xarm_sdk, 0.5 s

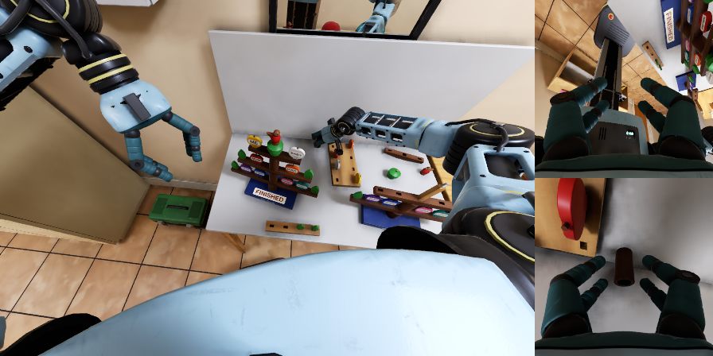R 582 -382 57, 45 1 -89, -2 100 0, 47, tips 19 -31 131, 19 32 131, -19 31 131, -19 -32 131. L 343 97 390, -37 -20 -91, 48 -88 0, 43, tips 19 29 131, 19 -30 131, -19 -30 131, -19 29 131. Base. Head -14 60. Camera 119 -17 661, 48 -12 -87, -24 -97 0
right.set_servo_cartesian([582.4, -382.5, 57.4, -180.0, 26.8, -178.9])
right.set_gripper_position(359)
right.move_thumb(18.6, -31.5, 130.6)
right.move_index(18.6, 31.9, 130.9)
right.move_middle(-18.6, 31.5, 130.9)
right.move_ring(-18.6, -31.9, 130.8)
left.set_servo_cartesian([342.9, 96.9, 390.0, -179.9, 25.1, 29.0])
left.set_gripper_position(325)
left.move_thumb(18.6, 29.3, 131.0)
left.move_index(18.6, -29.6, 131.2)
left.move_middle(-18.6, -29.7, 131.0)
left.move_ring(-18.6, 29.1, 130.7)
base.move(0.0, 0.0, 0.0)
head.move(-13.9, 60.1)

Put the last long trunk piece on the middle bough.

right.set_servo_cartesian([581.7, -382.7, 42.9, -180.0, 26.9, -178.9])
right.set_gripper_position(362)
right.move_thumb(18.6, -31.7, 130.5)
right.move_index(18.6, 31.8, 130.8)
right.move_middle(-18.6, 31.8, 130.6)
right.move_ring(-18.6, -31.7, 130.7)
left.set_servo_cartesian([342.9, 96.7, 389.9, -179.9, 25.1, 28.9])
left.set_gripper_position(326)
left.move_index(18.6, -29.7, 131.1)
left.move_middle(-18.6, -29.2, 131.4)
left.move_ring(-18.6, 28.8, 130.7)
